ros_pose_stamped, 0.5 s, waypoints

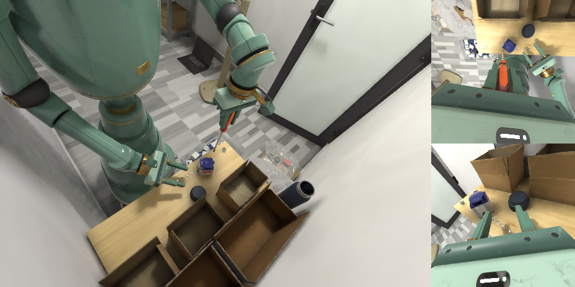R 389 -145 799, 88 35 -34, 35 -94 -5, 52. L 451 -26 1035, 0 0 -100, -55 -84 0, 23. Base. Camera 504 -408 1461, -9 57 -82, 88 43 20
right_pose: {position: {x: 0.3891, y: -0.1448, z: 0.7995}, orientation: {x: -0.807, y: -0.132, z: -0.562, w: 0.122}}
right_gripper: {position: 0.0524}
left_pose: {position: {x: 0.4510, y: -0.0256, z: 1.0349}, orientation: {x: 0.958, y: -0.285, z: 0.000, w: 0.002}}
left_gripper: {position: 0.0226}
base: {forward: 0.0000, left: 0.0000, turn_left: 0.000}

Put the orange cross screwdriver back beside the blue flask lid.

right_pose: {position: {x: 0.4389, y: -0.0871, z: 0.9395}, orientation: {x: -0.664, y: -0.255, z: -0.630, w: 0.313}}
left_pose: {position: {x: 0.4502, y: -0.0254, z: 1.0342}, orientation: {x: 0.958, y: -0.288, z: -0.001, w: 0.001}}
left_gripper: {position: 0.0000}
base: {forward: 0.0003, left: -0.0002, turn_left: 0.000}
